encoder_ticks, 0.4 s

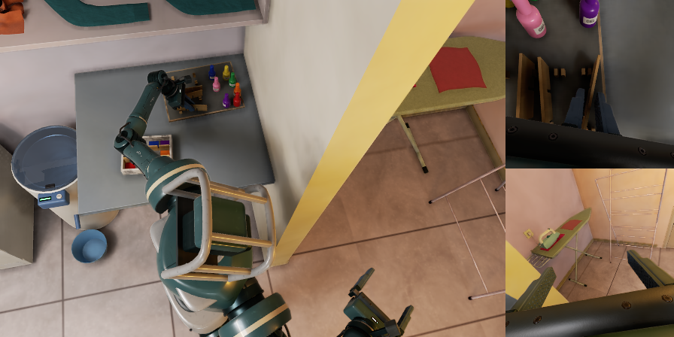R joints 23 67 41 142 -94 90 33, 353 -315 485, 91 24 -33, 24 -97 -5, 110. L joints -25 56 42 65 -91 79 -78, 293 658 41, 46 -27 -85, -50 -87 0, 17. Torso joints 483. Base. Camera -42 -220 1433, 27 33 -91, 85 -52 6
2312,2805,2517,3664,973,3068,2427,110,1760,2683,2527,2782,1012,2946,1158,17,483,0,0,2048

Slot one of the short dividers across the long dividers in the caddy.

2312,2805,2517,3664,973,3068,2427,110,1761,2682,2525,2780,1012,2945,1156,0,483,0,0,2048
